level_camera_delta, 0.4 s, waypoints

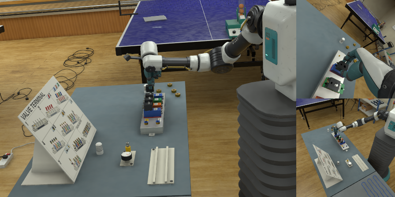R -47 681 1914, -1 100 0, 8 0 100, 22, tips 15 27 124, 24 64 125, 6 64 125, -10 43 56, -22 41 51. Base. Camera 795, -3 36 93, 100 9 0

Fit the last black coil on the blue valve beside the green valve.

R500517500500500500485t505534486i497482494m500483493r500500500l500500501 B500500500
